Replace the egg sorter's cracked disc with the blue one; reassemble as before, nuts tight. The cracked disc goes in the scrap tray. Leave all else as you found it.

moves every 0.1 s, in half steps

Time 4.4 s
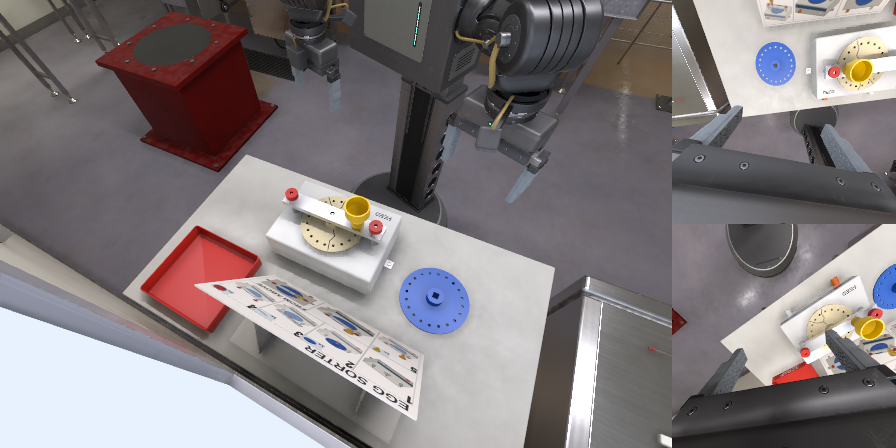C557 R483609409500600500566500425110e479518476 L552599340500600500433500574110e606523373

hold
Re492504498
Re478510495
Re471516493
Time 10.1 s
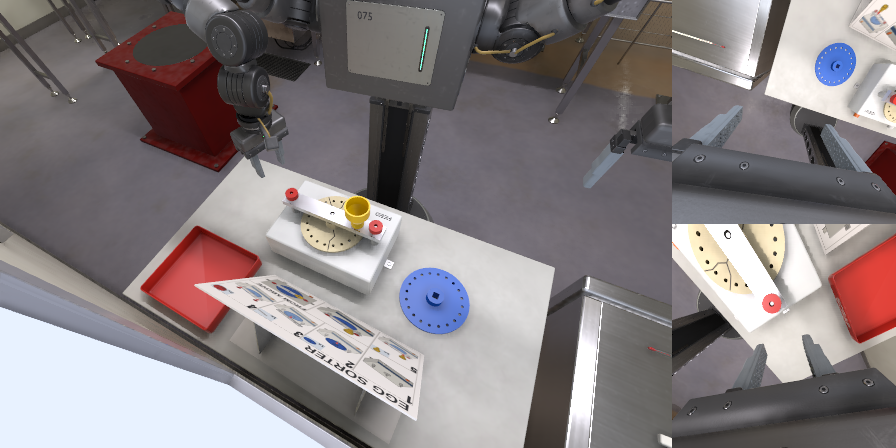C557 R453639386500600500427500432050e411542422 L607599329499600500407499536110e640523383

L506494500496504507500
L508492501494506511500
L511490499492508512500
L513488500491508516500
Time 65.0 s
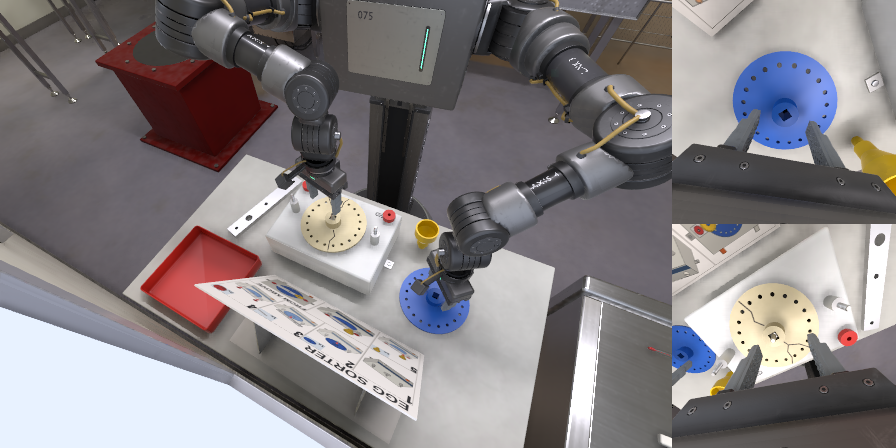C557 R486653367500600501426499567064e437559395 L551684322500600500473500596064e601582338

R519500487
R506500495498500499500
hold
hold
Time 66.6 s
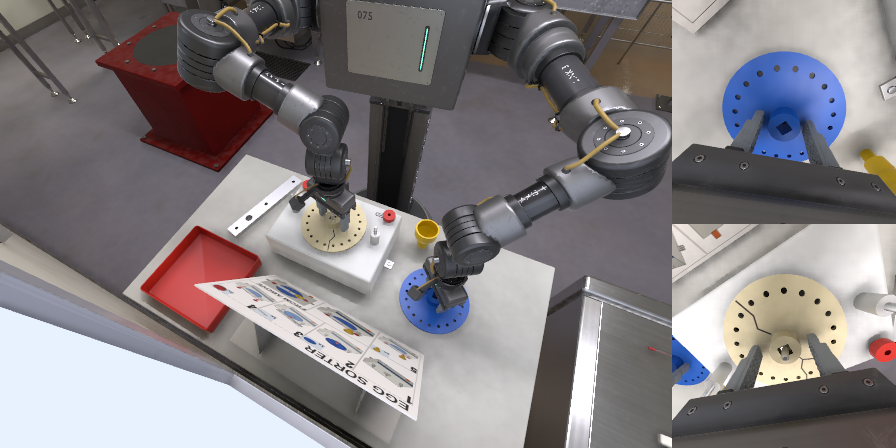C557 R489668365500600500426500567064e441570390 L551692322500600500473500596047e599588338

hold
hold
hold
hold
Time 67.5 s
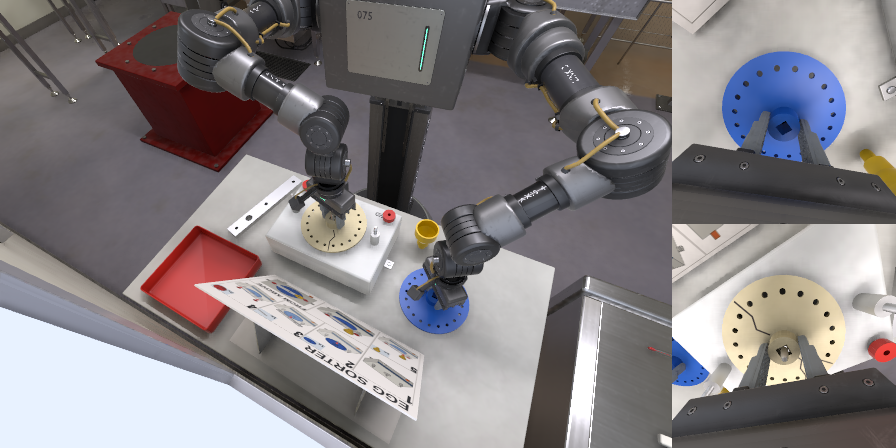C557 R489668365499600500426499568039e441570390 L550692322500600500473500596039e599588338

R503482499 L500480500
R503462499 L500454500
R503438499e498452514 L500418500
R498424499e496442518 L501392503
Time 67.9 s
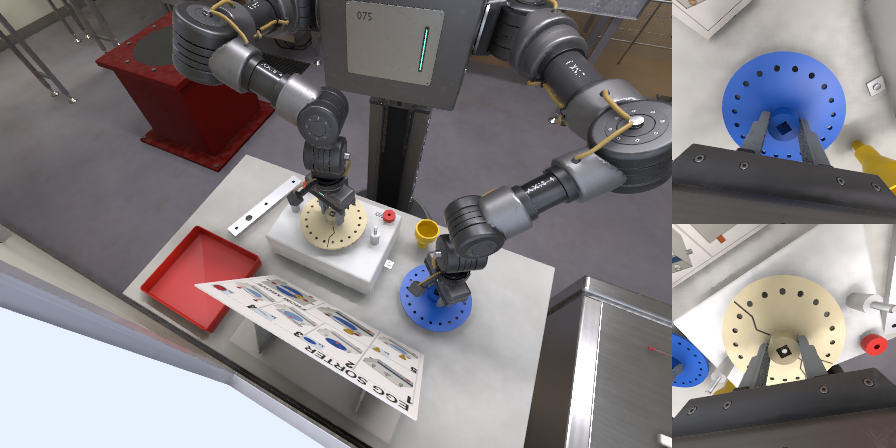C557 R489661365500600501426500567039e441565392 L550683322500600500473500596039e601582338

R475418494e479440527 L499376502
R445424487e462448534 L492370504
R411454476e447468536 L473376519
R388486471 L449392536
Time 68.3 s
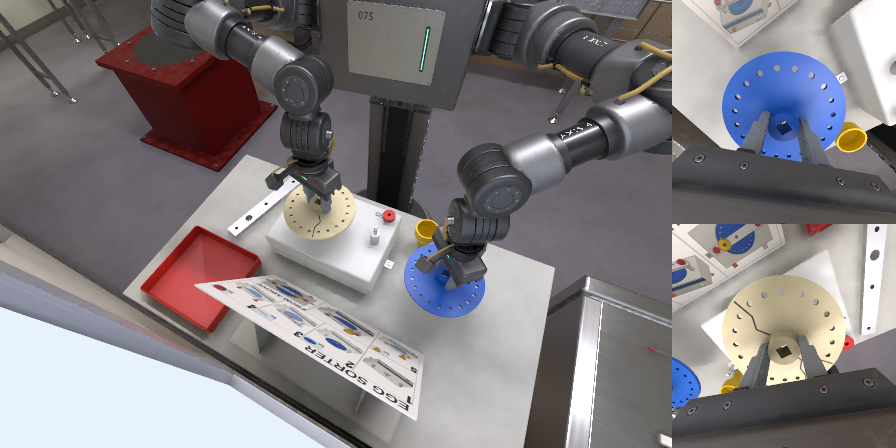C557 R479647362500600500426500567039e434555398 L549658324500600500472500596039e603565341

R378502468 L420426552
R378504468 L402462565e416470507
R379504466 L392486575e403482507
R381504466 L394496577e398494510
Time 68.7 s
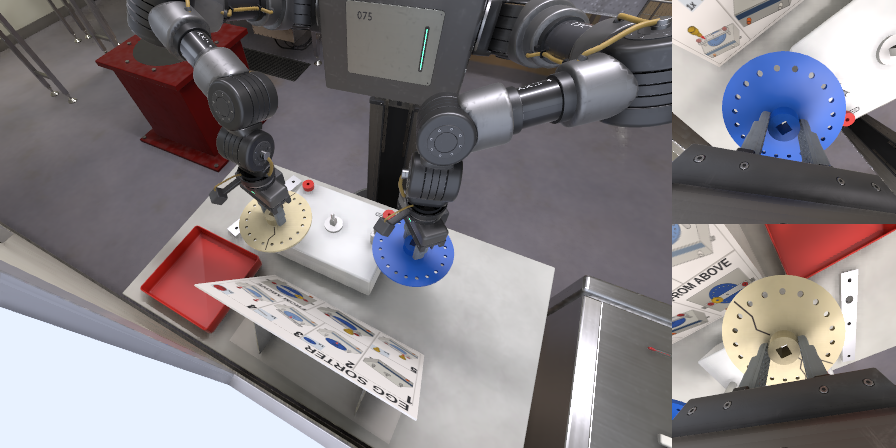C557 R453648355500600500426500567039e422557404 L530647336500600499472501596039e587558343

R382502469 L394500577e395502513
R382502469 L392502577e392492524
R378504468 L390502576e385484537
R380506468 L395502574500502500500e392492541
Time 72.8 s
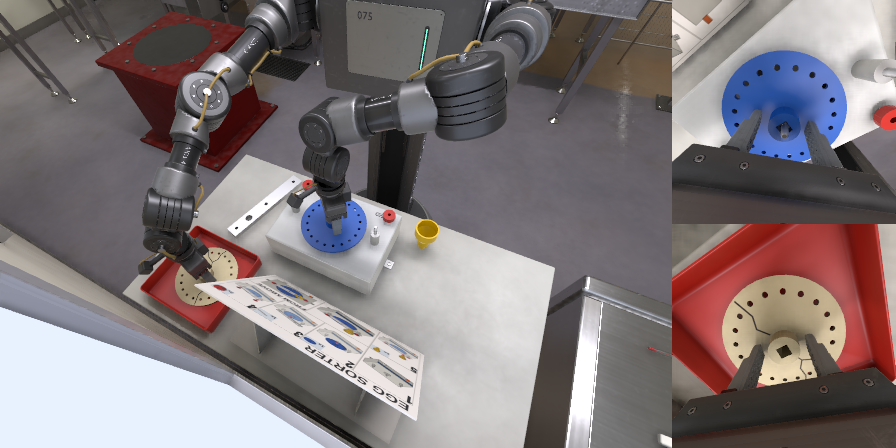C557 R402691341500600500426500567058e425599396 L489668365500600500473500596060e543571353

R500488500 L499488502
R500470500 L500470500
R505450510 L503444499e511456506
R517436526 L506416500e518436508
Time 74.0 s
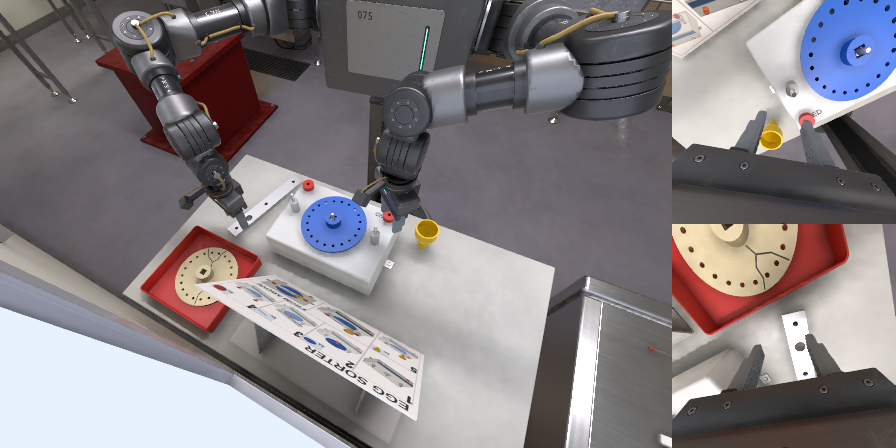C557 R423678378499600499426500567058e393583424 L526650352499600500466500594048e582557344

R563508606 L587502469501494498500
R554522593 L562502478
R541532570 L538500487
R521536540
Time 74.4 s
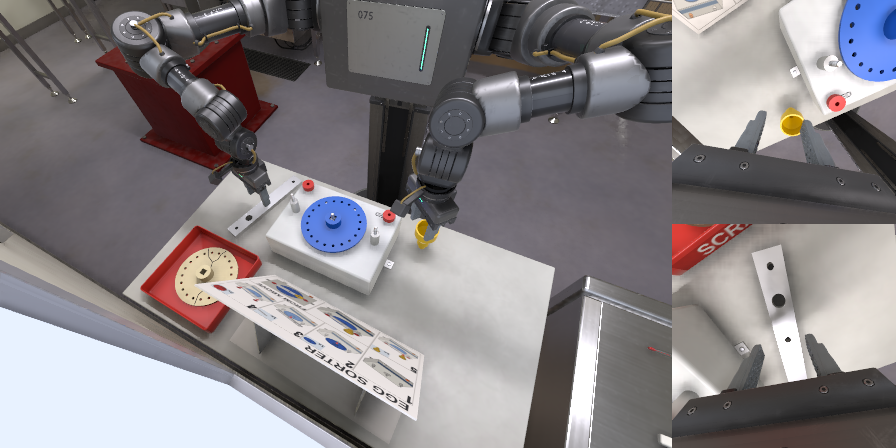C557 R435681397499600499426500568058e390586428 L540650348500600500463500593048e596557343

R507530517 L503500499
R503520505
L500500500
R502502501
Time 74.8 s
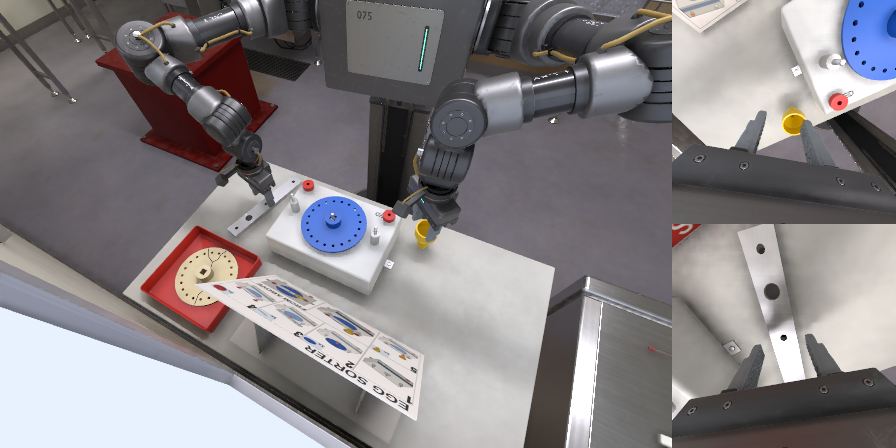C557 R435686399500600500426500568058e390589428 L540650347500600500463500593048e597557343

hold
hold
hold
hold
R500518500
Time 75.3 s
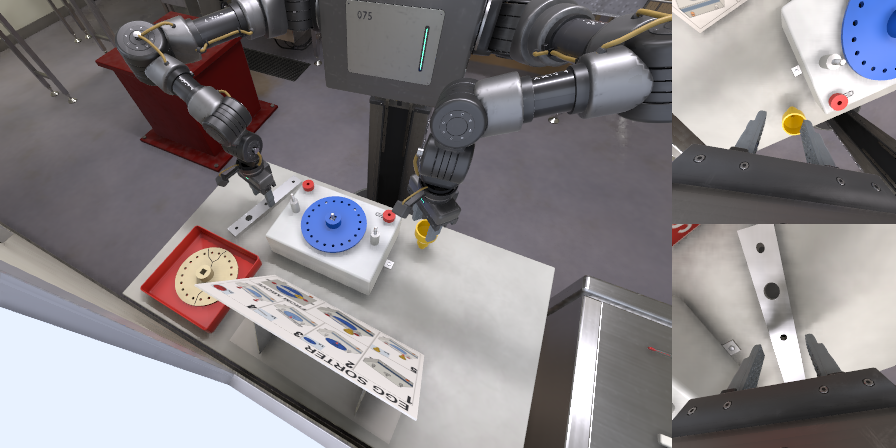C557 R436686399500600500426500567058e390589428 L540650347500600500463500593048e596557343

R500534500
R498540499
R498534499
R499520502
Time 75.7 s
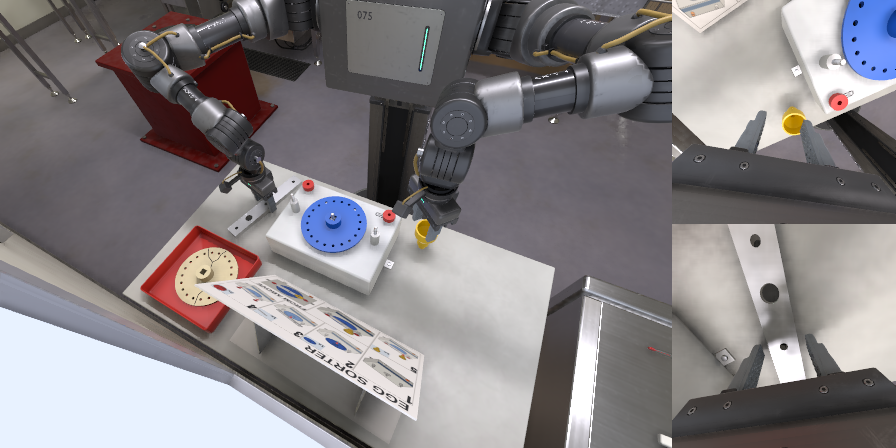C557 R435693399500600501426500567058e391595427 L540650347500600500463500593048e596557343

hold
R500500500
R500500500500500500473
hold
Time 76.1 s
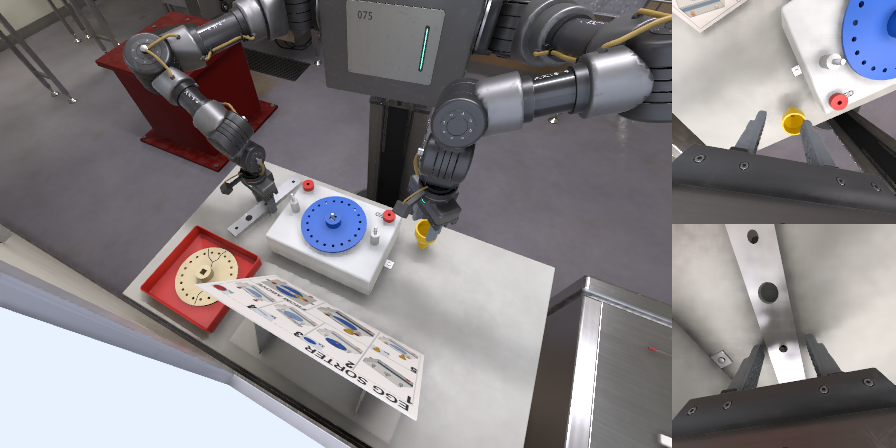C557 R435694399500600500426500567057e391596428 L540650347500600500463500593048e596557343

hold
R500500500
hold
hold
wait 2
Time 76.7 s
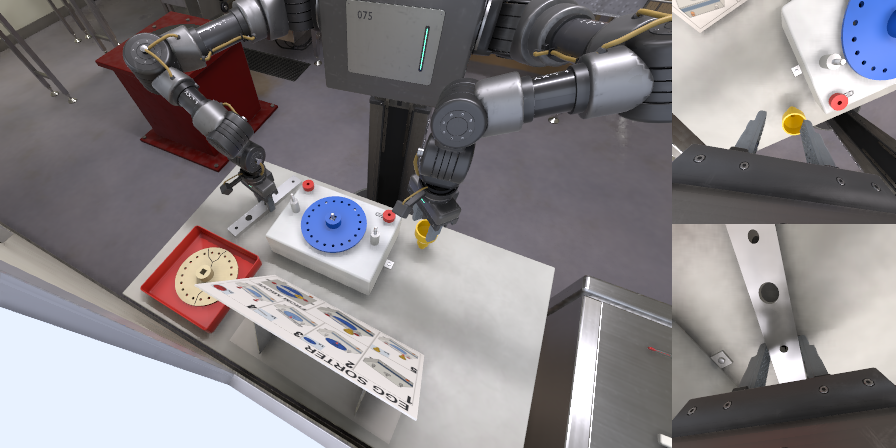C557 R435694399500600501426500567040e391596427 L540650347500600500463500593048e596557343

R500478500
R500452500
R500418500
R502390501e494418511
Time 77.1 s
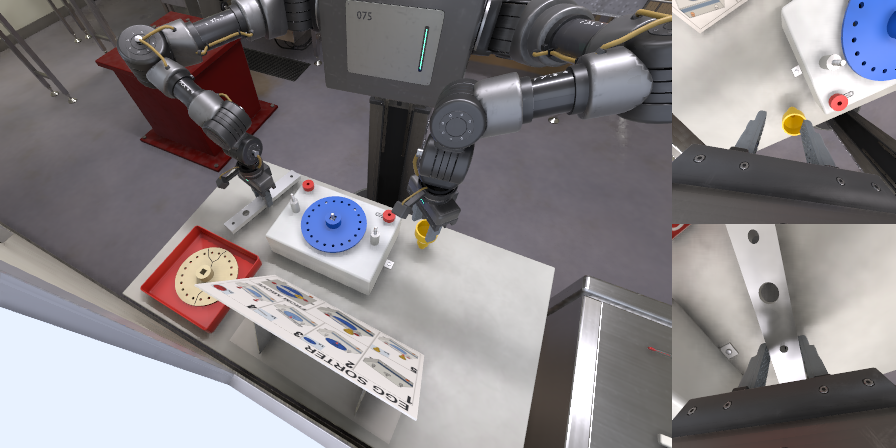C557 R435685399500600500426500568040e390590429 L540650347500600501463500593048e596557343

R502372501e503390511
R505366497500496500500e507380517
R523374486500478500500e527382502
R545390472500456500500e547396479
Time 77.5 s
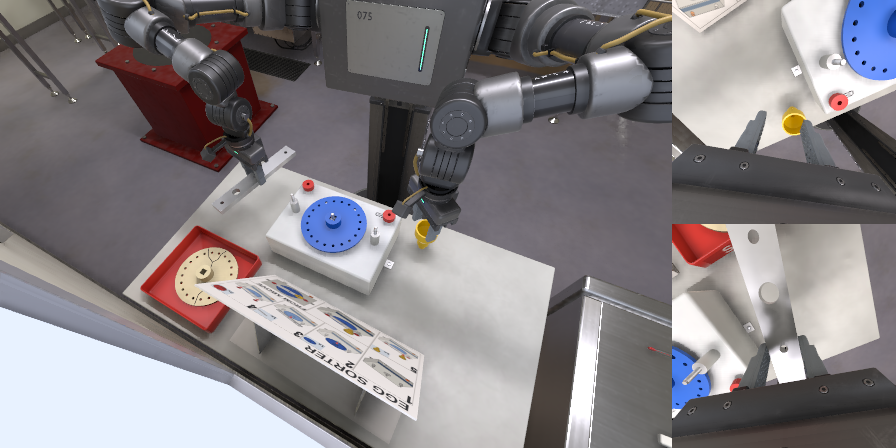C557 R437659398500600500422500563040e392567431 L540650347500600500463500593048e596557343

R576430453501426503500e563432440
R600470435500402500500e585464412
R613494427500392500500
R613500427500392500500
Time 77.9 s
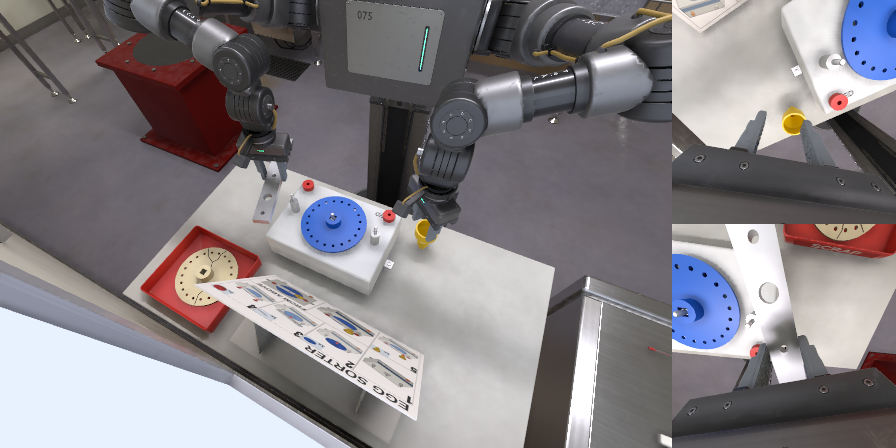C557 R456650386500600500400500503040e408557415 L540650347500600500463500593048e596557343

R615500429500390500500
R612498433498392499500e607494429
R604498437499398497500e604492443
R594500442498410499500e596492455
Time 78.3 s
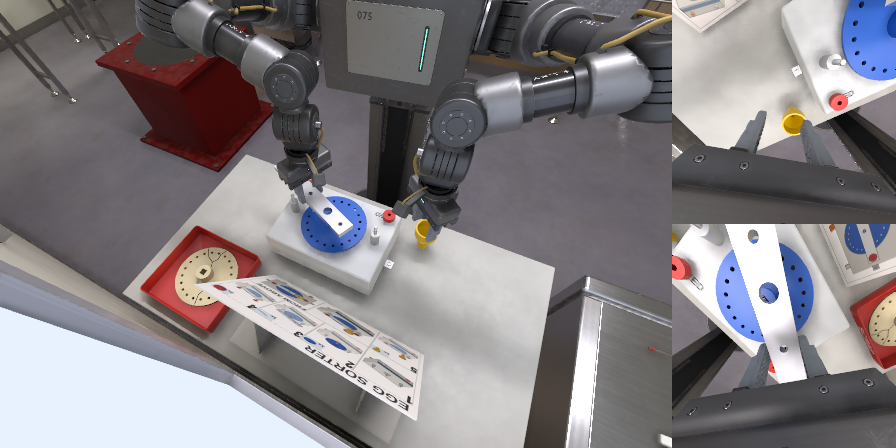C557 R479651371500600501428500431040e431556399 L540650347500600500463500593048e596557343

R565506460498438499500e569500469
R537510476498464499500e541506482
R514508490500484500500e518506491
R503502499500494500500e505502497
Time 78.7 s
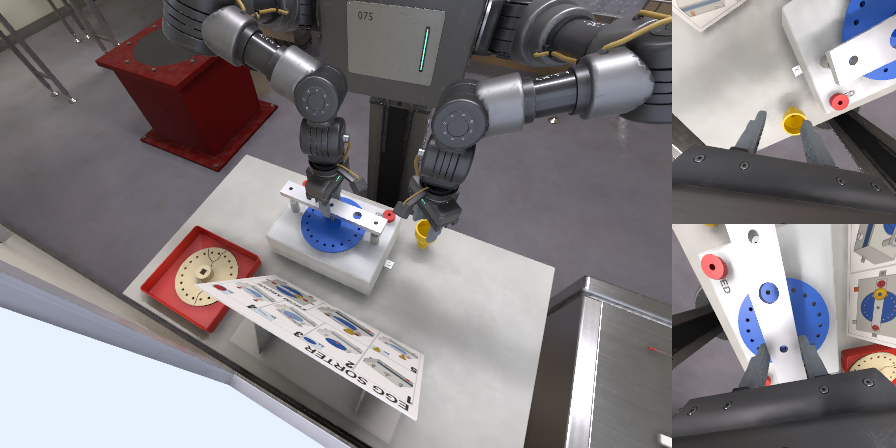C557 R489653365500600500453500412040e441557394 L540650347500600500463500593048e596557343

Re500498500
hold
hold
hold
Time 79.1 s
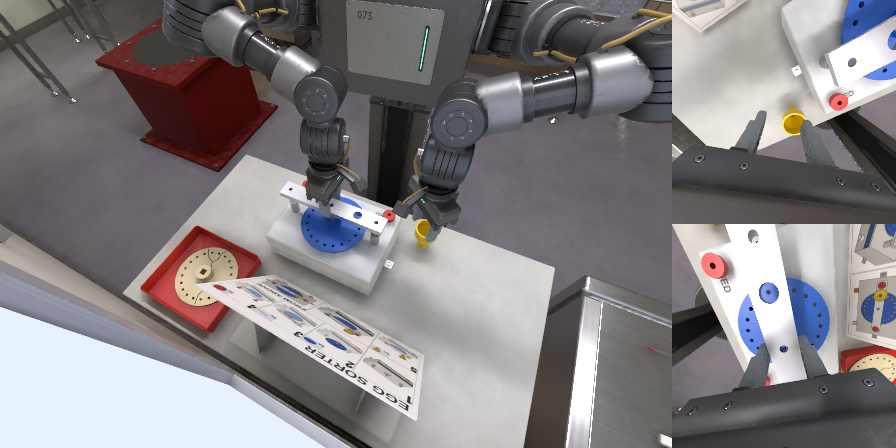C557 R489653365500600500454500411040e441557394 L540650347500600500463500593048e596557343

hold
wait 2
R498498499
hold
hold
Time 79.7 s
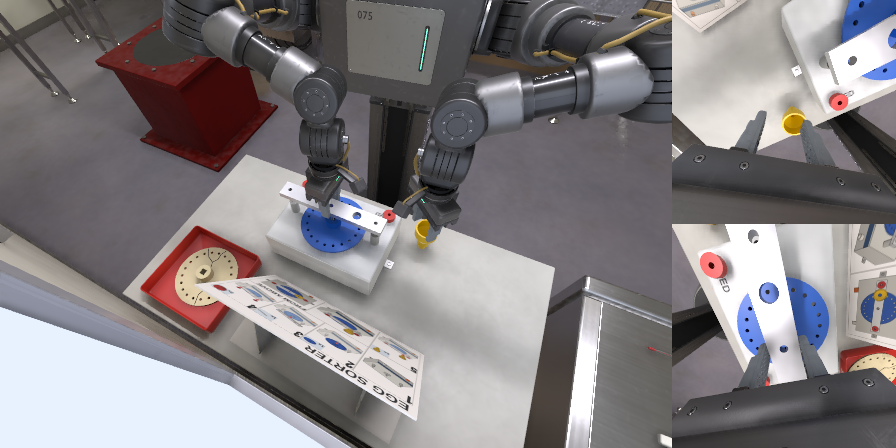C557 R489653365500600500454500411040e441557394 L540650347500600500463500593048e596557343

hold
R501498503
R501500503
R501504503
R501508503
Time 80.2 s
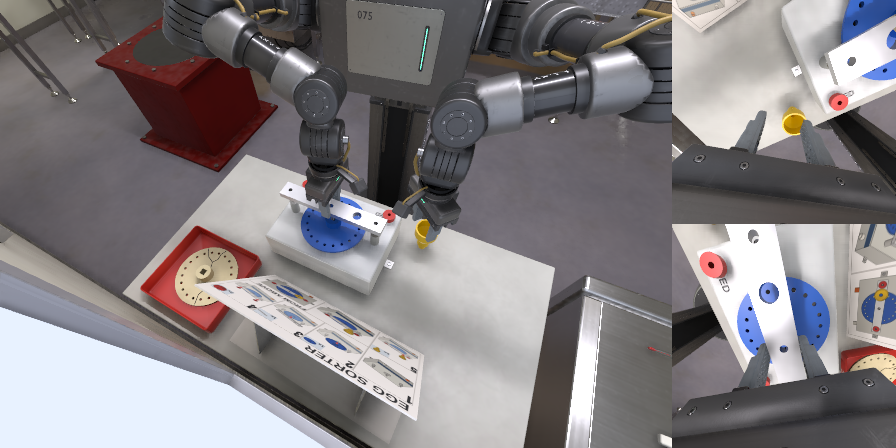C557 R489654365500600500454500411040e441557394 L540650347500600500463500593048e596557343

R499510502
R500508500
R500508500
R500508500
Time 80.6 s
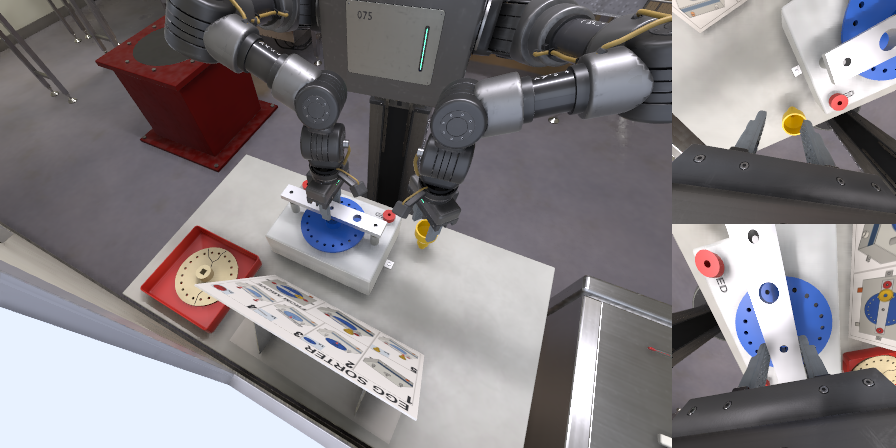C557 R489656365500600500454500411040e441559394 L540650347500600500463500593048e596557343

R500510500
R502510501
R501510503
R499508502
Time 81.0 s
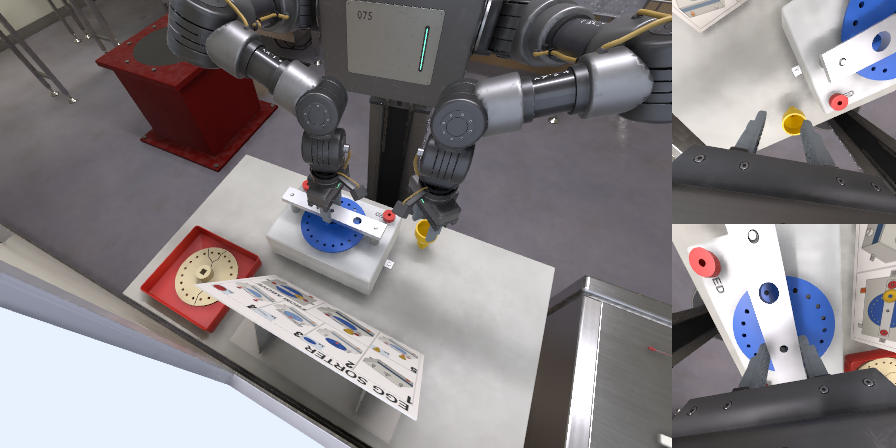C557 R489659365500600500454500411040e442561393 L540650347500600500463500593048e596557343

R500508500
R500508500
R502508501
R501506503
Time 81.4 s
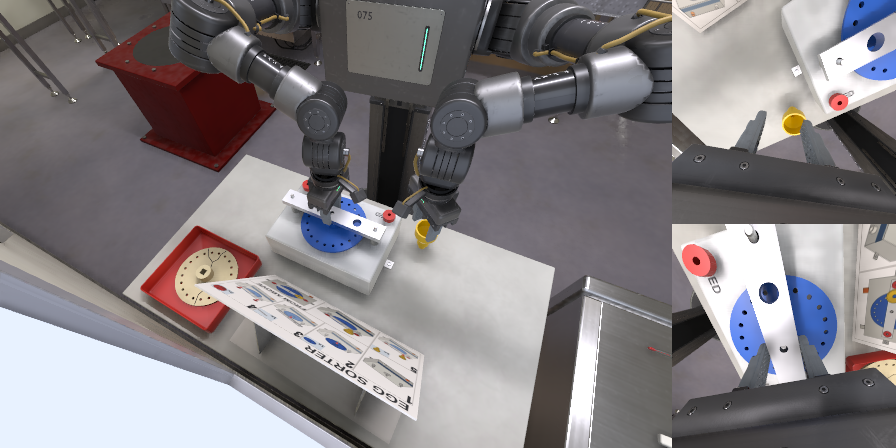C557 R489661365500600500454500411040e442563392 L540650347500600500463500593048e596557343

R499502502
R499500502
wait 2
R499502502500500500516
hold
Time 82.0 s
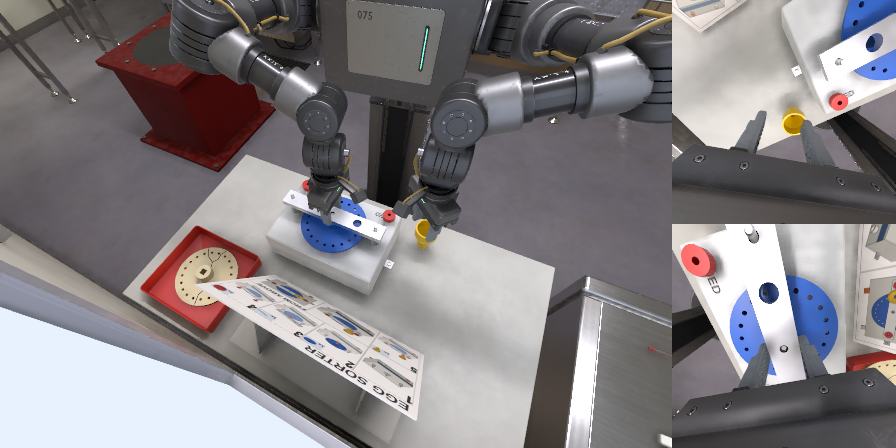C557 R489662365500600500454500411040e442563392 L540650347500600500463500593048e596557343

hold
R500502500
hold
hold
R500490500
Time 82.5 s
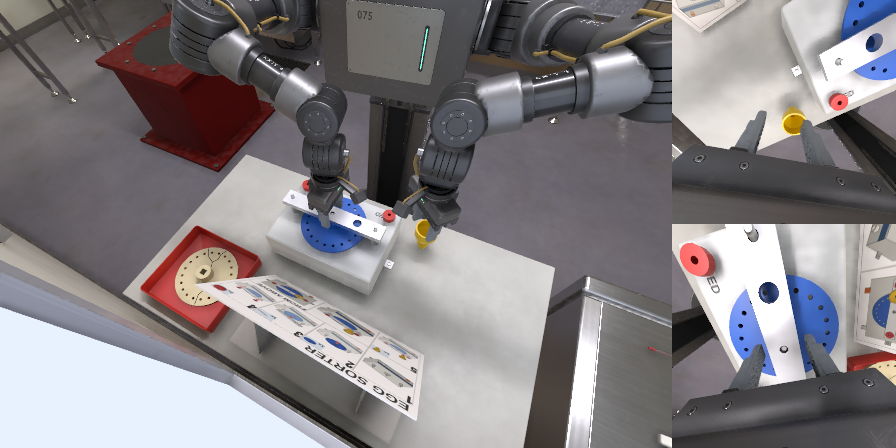C557 R489662365500600500454500411056e442563392 L540650347500600500463500593048e596557343

R500470500
R494454513500486500492 L495500509500498500500
R480450536500456500500 L483502526
R464460560500428500500 L465504550498496499500
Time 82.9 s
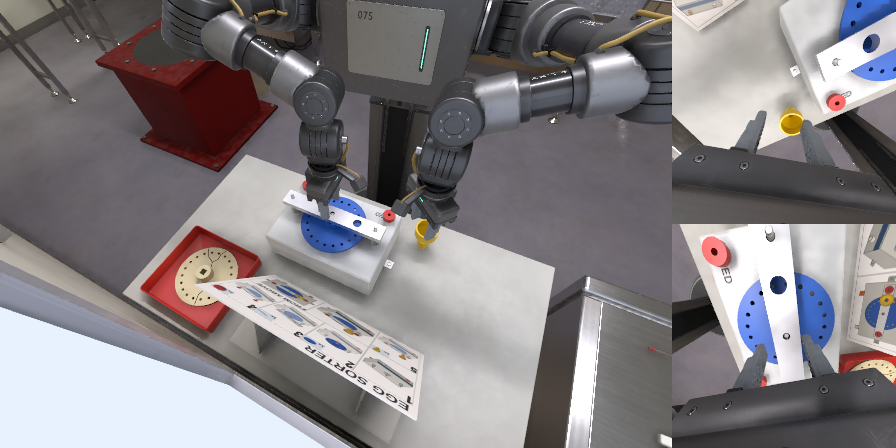C557 R487654368500600500466500406048e439557395 L539651349500600501462499593048e595557343

R454478580500406500500e447458542 L445508575498494499500
R448496591500394500500e447468542 L435520586500492500500
R445502594502388501500 L441540580502492501500
R452514584502398501500 L459552556
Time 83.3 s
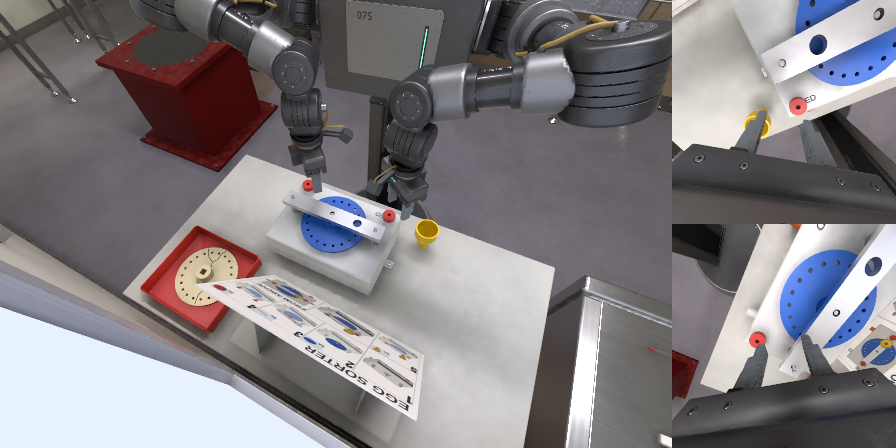C557 R477652386500600499539499408048e427550404 L527655365500600500458500591048e578560343

R464538568502416501500 L483552526e456534499
R477552545502442501500 L498538506
R490546520502472501500 L500518500
R498534506
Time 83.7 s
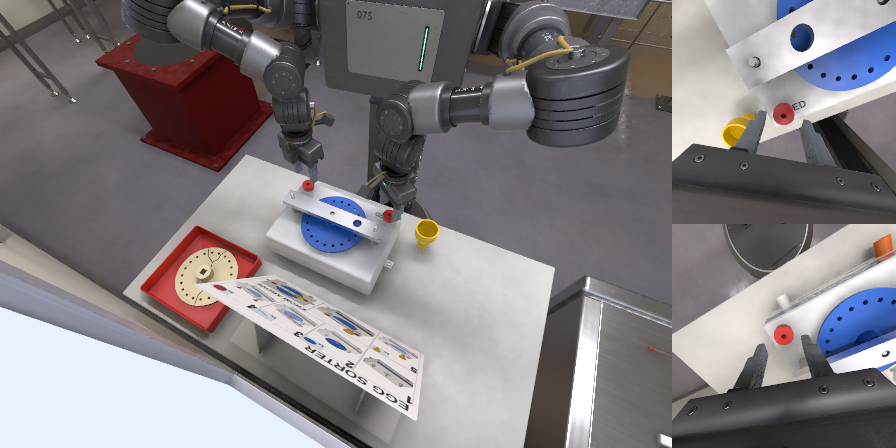C557 R471660396500600500575500433048e421556405 L525663369500600500457500590048e572566343

R499520502 L500500500
R499508502
hold
hold
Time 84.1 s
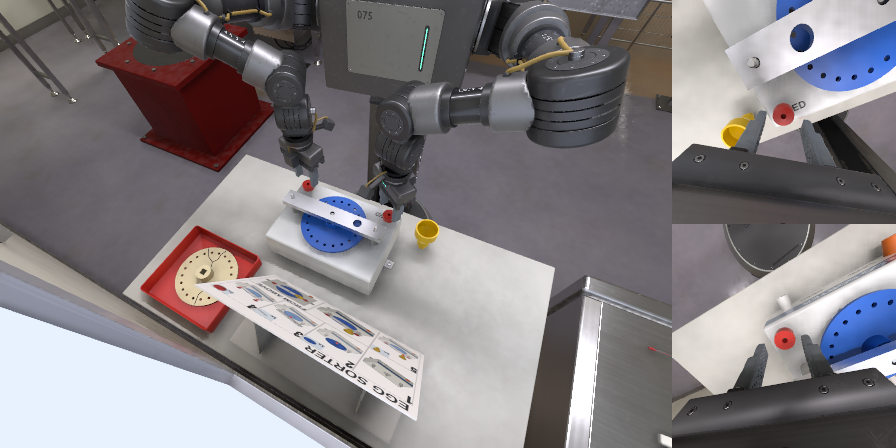C557 R471663397500600500575500433048e421559404 L525663369500600500457500590048e572566343

hold
hold
R500518500 L502516501
R501534498 L500534500
R501540498 L500540500
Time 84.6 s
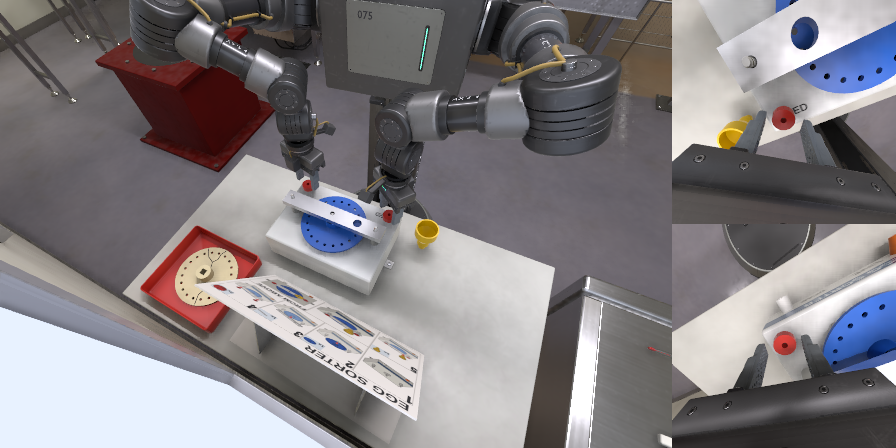C557 R471668397500600500575500433048e421562402 L525668369500600500457500590048e571569342

R501534496e504526489 L501534498
R500520500e502512494 L501520498
R499506502
L499498502
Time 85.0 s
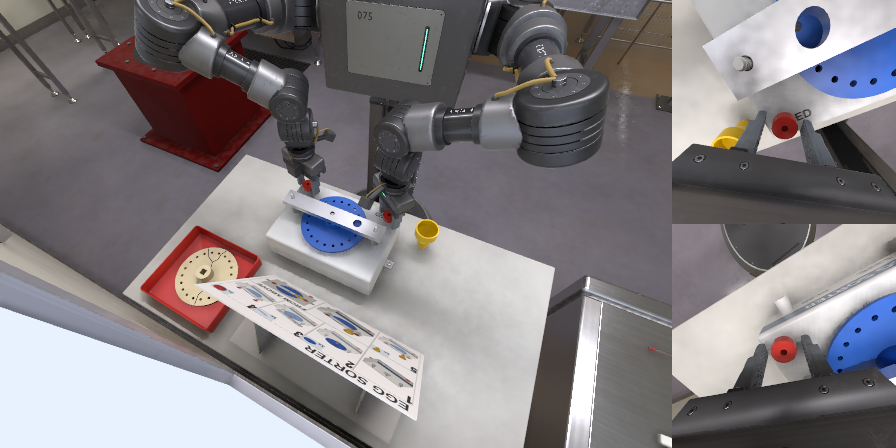C557 R471671396500600500575500433048e422566401 L525672369500600500457500590048e571573341

R500500500
R501500498500500500477 L500500500500500500476
hold
R500500500
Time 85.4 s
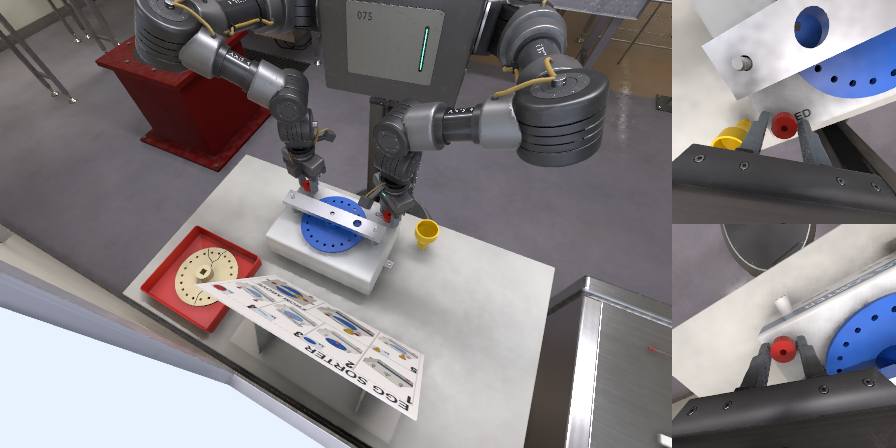C557 R471671396500600500575500433031e422566401 L525672369500600500457500590034e571573341

hold
hold
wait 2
R500500500500500500490 L500500500500500500490
hold
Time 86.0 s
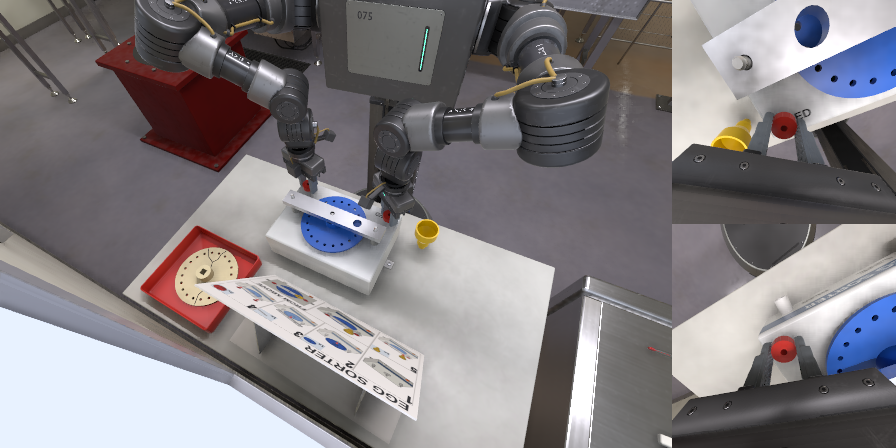C557 R471671396500600500575500433031e422566401 L525672369500600500457500590030e571573341

hold
hold
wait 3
R500484500 L500482500
R500462500 L500462500
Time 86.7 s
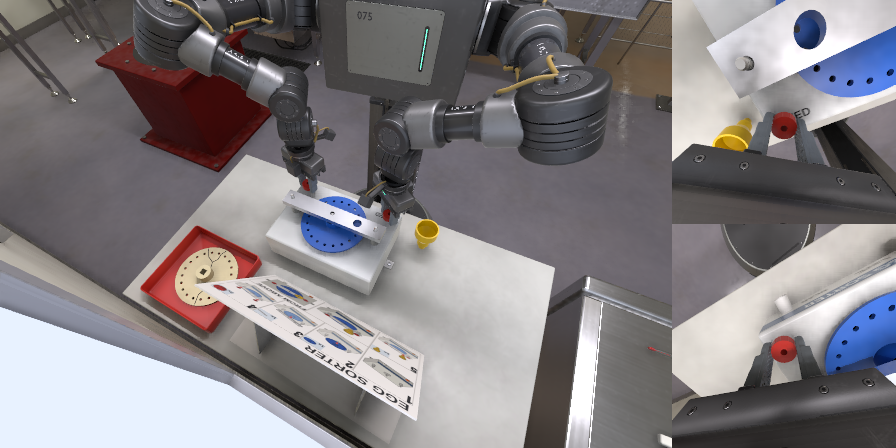C557 R471669396500600500575500433031e422565401 L525669369500600500457500590030e571572341

R501436503 L500436500
R499420497 L499420497498498499500
R488420471 L483420476500488500500
R476436444500498500500e490450532 L468438450500478500500e506454514
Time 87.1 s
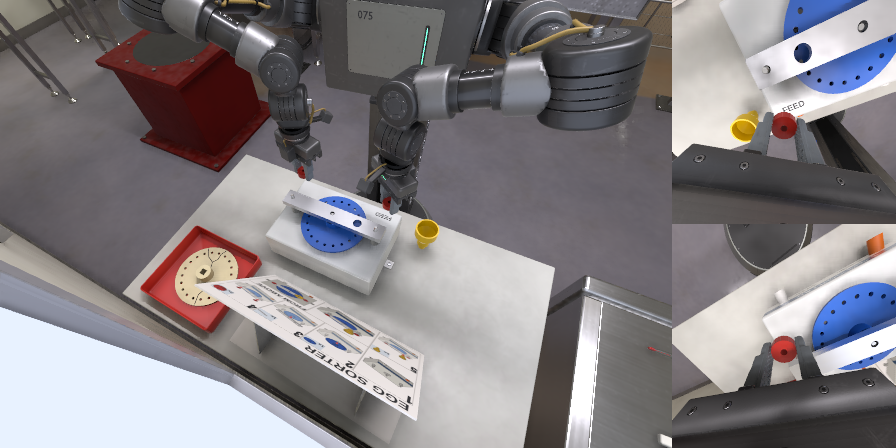C557 R470654393500600500575500434031e420553407 L523654365500600500452500588030e574561344

R467466426e494476519 L457466430500474500500e493476510
R465492424500498500500 L457490430500474500500
R476508444500498500500 L468508448500480500500
R487512469 L482514471500488500500
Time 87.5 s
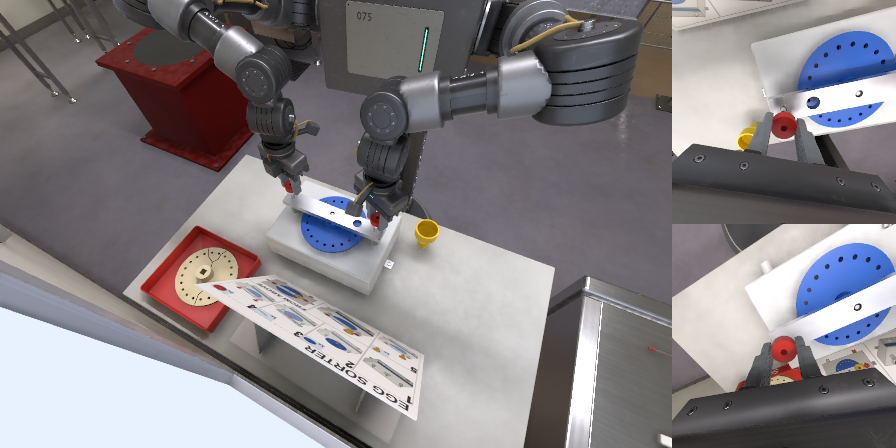C557 R464652379500600501576500435031e419551409 L515652353500600501438500579030e572559345

R495510490 L495510490
R501504498 L498502499497498501500
L499500502
L500500500500500500500
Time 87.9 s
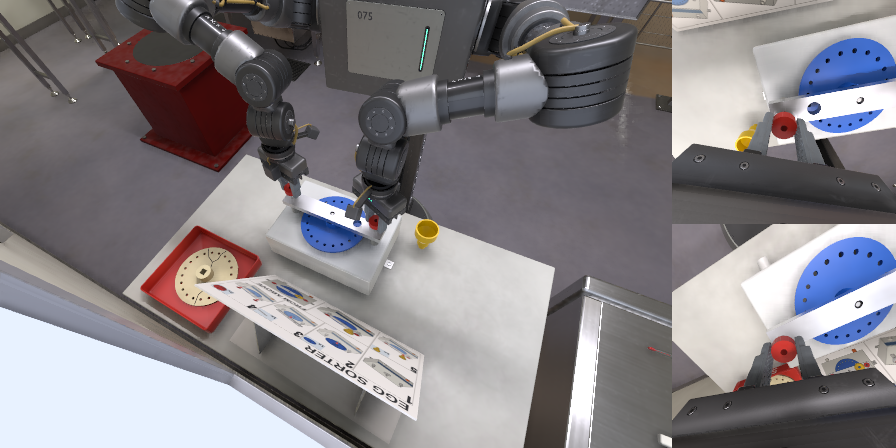C557 R463653378500600500576500435031e419552408 L514653352500600500437500578030e571560345

hold
hold
hold
R500506500 L501508503
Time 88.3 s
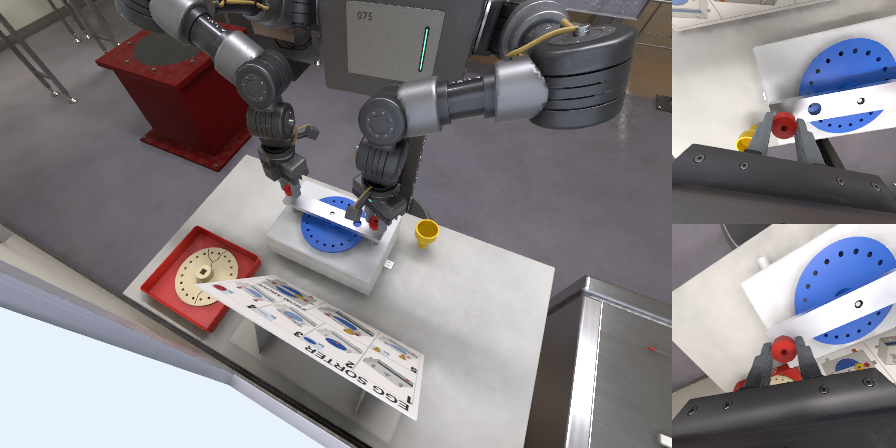C557 R463653378500600500576500435031e419552408 L514653352500600500437500578030e571560345

R498514499 L501516503
R498520499 L500520500
R498518499 L498518499
R499512502 L500512500
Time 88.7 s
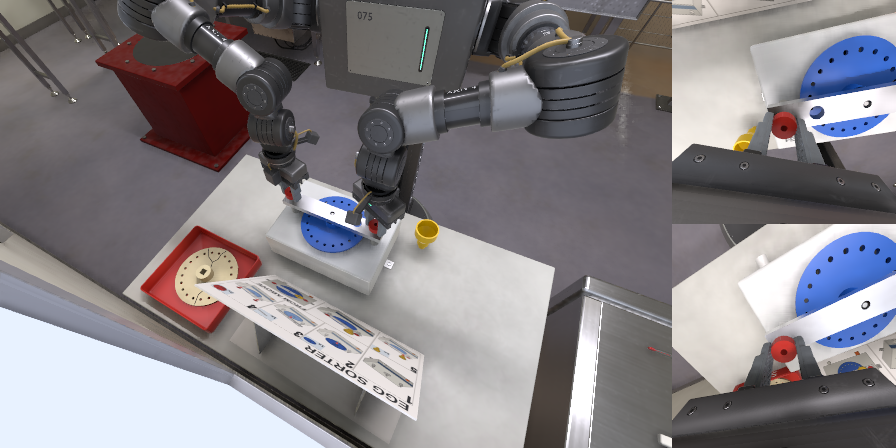C557 R463657378500600500576500435031e419555407 L515657352500600500437500578030e570563344

hold
hold
R500502500500548500500 L500504500500550500500
R500502500500598500500 L500504500500600500500e491482508
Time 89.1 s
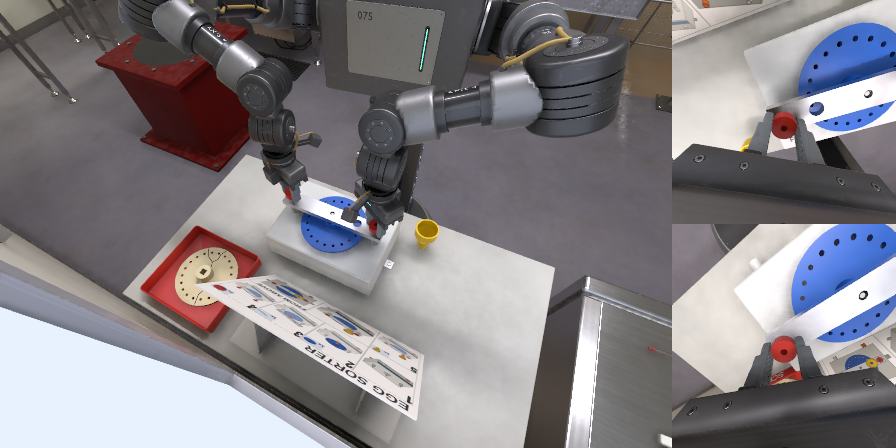C557 R463657378500600500559500420031e419556407 L515657352500600500457500590030e570563344

R500502500500622500500 L498504499500622500500
R500502500500626500500e496510499 L497504501500624500500
R500502500500624500500 L497504501500624500500
R500502500500624500500 L497504501500626500500e491480510
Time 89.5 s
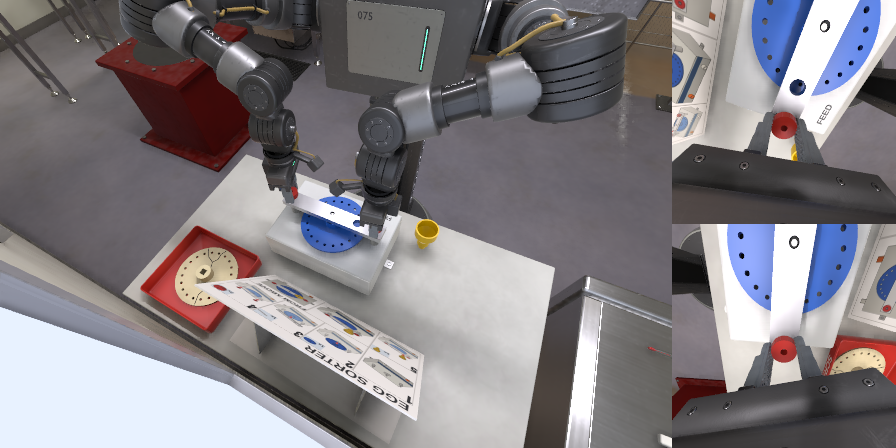C557 R463657378500600500474500403031e417558407 L515657352500600500542500591030e569558346

R500502500500622500500 L499504502499626502500
R500502500500624500500 L499504502499626502500e490478512
R500502500500624500500 L499504502500626500500
R500502500500624500500e496510499 L499504502500626500500
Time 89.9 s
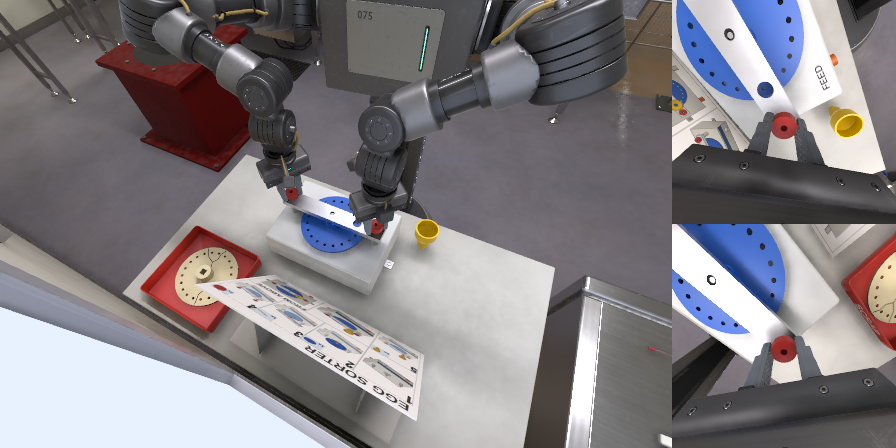C557 R463657378500600500409500460031e416561406 L515657352500600500597500523030e566553348

R500502500500624500500 L499504502500624500500
R500502500500624500500 L499504502500626500500e489480513
R500502500500622500500 L499504502500624500500e493488508
R500502500500622500500 L499504502500624500500e500500500
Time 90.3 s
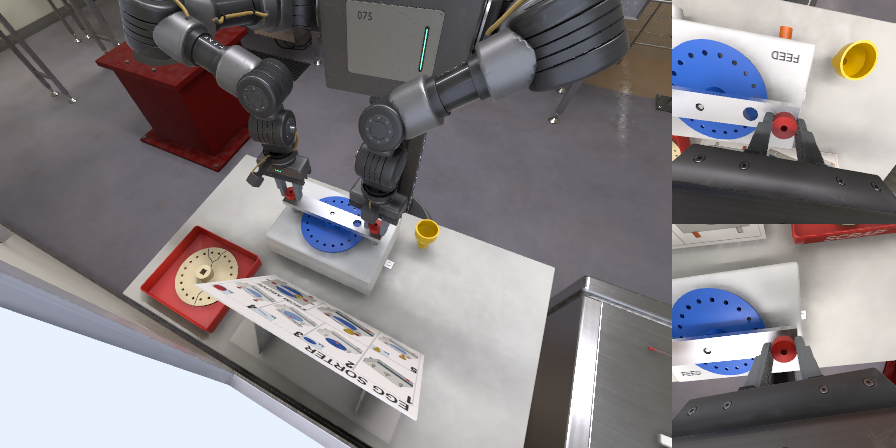C557 R463657378500600500411500546031e415563406 L514657352500600500579500439030e565550350

R500502500500624500500 L499504502500626500500
R500502500498624499500e500496500 L499504502500626500500e501504498
R500502500498624499500e506482502 L499504502500626500500
R500502500500624500500 L499504502500624500500e497498501
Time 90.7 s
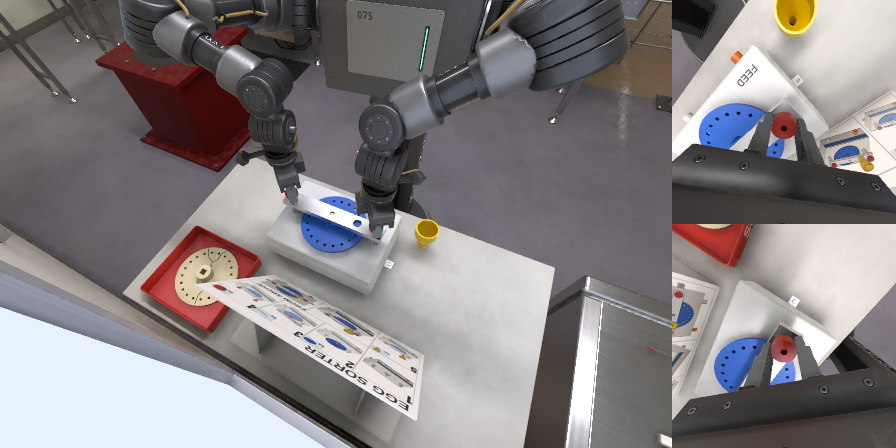C557 R463657378500600500481500598031e415563406 L514657352500600500501500400030e565550350

R500502500500624500500 L499504502500624500500e503504497
R500502500500624500500 L499504502500626500500
R500502500500624500500e498504499 L499504502500626500500e501506496
R500502500498624499500e504490501 L499504502500626500500
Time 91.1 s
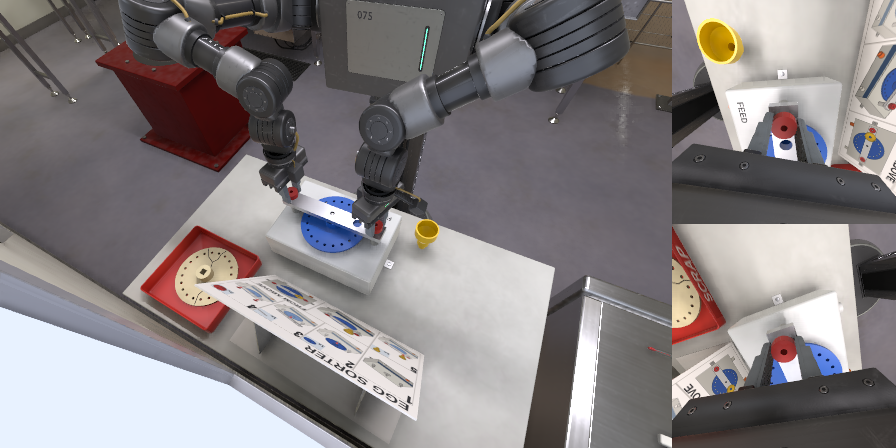C557 R463657378500600500565500576031e415564406 L514657352500600500423500437030e565550350

R500502500500624500500 L500504500500626500500
R500502500500614500511e498504499 L500504500500616500512
R500502500500572500500 L500504500500574500500
hold
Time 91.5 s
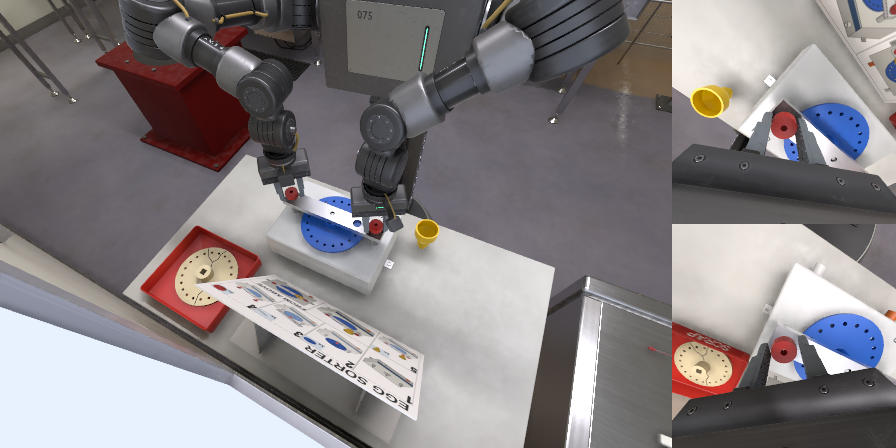C557 R463657378500600500598500520042e415564406 L514657352500600500400500498040e563548352

R500500500500504500500 L500502500500506500500
R500498500500492500500 L500498500500492500500
R499498502500450500500 L499498502500450500500
R499498502500406500500 L499498502500406500500
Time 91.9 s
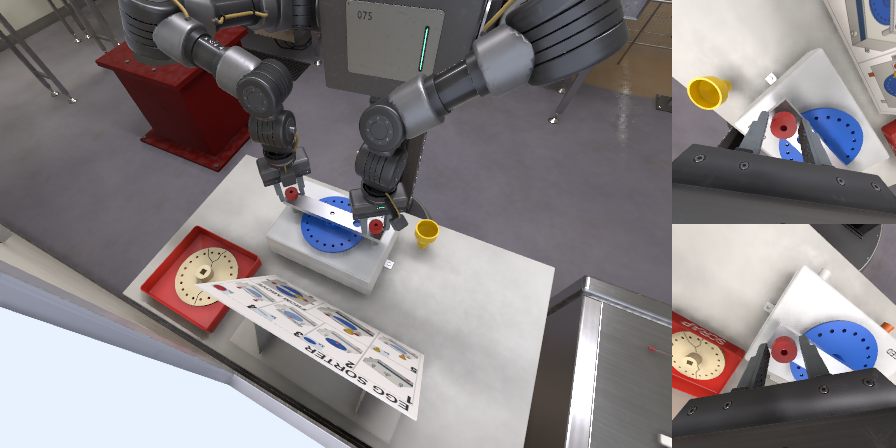C557 R463657378500600500591500542042e415563406 L514657352500600500403500475042e564548351

R500498500500382500500e506484502 L500498500500382500500
R501498498500378500500 L501498498500378500500
R501498498500376500500 L500500500500378500500
R500500500500376500500e504488501 L500500500500376500500
